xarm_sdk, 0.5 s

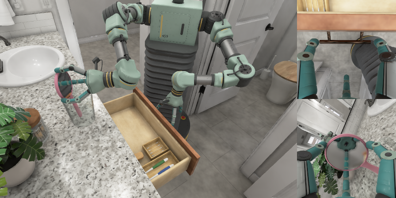R 677 -332 1104, 26 -95 -15, -4 14 -99, 108, tips 0 -63 147, 55 30 147, -54 29 147. L 423 68 788, 10 -10 -99, -26 -96 7, 142, tips 0 82 147, 71 -41 147, -71 -41 147. Camera 1124 70 1516, -73 -14 -67, -22 97 4
right.set_servo_cartesian([676.9, -331.9, 1104.3, -98.5, -0.2, -164.8])
right.set_gripper_position(645)
right.move_thumb(0.0, -62.6, 147.3)
right.move_index(54.6, 29.8, 146.6)
right.move_middle(-53.5, 29.3, 146.6)
left.set_servo_cartesian([423.1, 67.7, 788.2, 175.8, -7.0, -14.3])
left.set_gripper_position(850)
left.move_thumb(0.0, 82.0, 146.6)
left.move_index(71.1, -41.0, 146.5)
left.move_middle(-71.1, -41.0, 146.5)

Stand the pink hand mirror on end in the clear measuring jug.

right.set_servo_cartesian([676.0, -331.3, 1090.8, -98.2, 0.0, -164.8])
right.set_gripper_position(556)
right.move_thumb(0.0, -48.0, 147.6)
right.move_index(27.5, 17.4, 145.5)
right.move_middle(-27.6, 17.7, 144.6)
left.set_servo_cartesian([423.0, 67.8, 788.3, 175.8, -7.0, -14.3])
